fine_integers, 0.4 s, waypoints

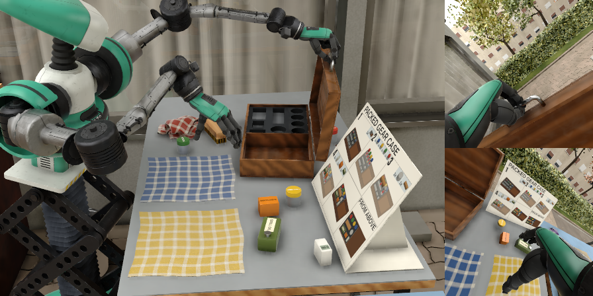R 484 7 1044, 0 0 -100, 100 0 0, 96, tips 15 -12 123, 21 106 124, 4 106 125, -13 107 122, -28 104 102. L 738 461 1134, 44 9 -89, -87 -17 -45, 0, tips 15 -42 124, 23 -51 125, 6 -48 123, -10 -41 57, -22 -41 52. Base. Camera 885 -1258 1702, -26 85 -46, 96 28 -3
48411,710,104407,-22201,-22205,34,9600,1493,-1202,12307,2112,10563,12425,394,10631,12533,-1255,10666,12163,-2816,10434,10224,73768,46134,113431,-21244,17454,-4183,0,1523,-4158,12371,2300,-5073,12466,555,-4830,12301,-966,-4133,5677,-2165,-4104,5164,0,0,0

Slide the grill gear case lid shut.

48289,655,104460,-22210,-22210,7,9600,1492,-1200,12307,2113,10562,12425,393,10631,12533,-1256,10666,12164,-2816,10434,10224,70002,45354,114370,-21234,17466,-4201,0,1717,-6064,11550,2113,-4240,12089,560,-4380,12049,-1067,-4281,5582,-2163,-4199,5077,-18,3,4
